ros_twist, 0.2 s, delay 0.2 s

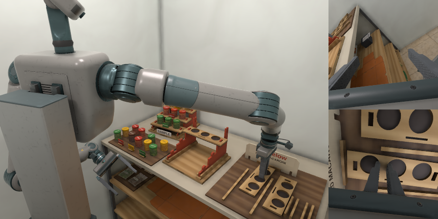R 454 -719 907, 0 0 -100, -92 38 0, 17. L 209 -79 869, -15 -88 -44, -78 38 -50, 128. Base. Camera -537 -611 1629, 85 35 -38, 37 -93 -2

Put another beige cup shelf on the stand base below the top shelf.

right_twist: {linear: {x: -0.005, y: 0.027, z: 0.229}, angular: {x: 0.01, y: 0.01, z: 0.12}}
right_gripper: {position: 0.008}
left_twist: {linear: {x: 0.000, y: 0.000, z: 0.000}, angular: {x: 0.00, y: 0.00, z: 0.00}}
left_gripper: {position: 0.128}
cmd_vel: {linear: {x: 0.000, y: 0.000}, angular: {z: 0.00}}
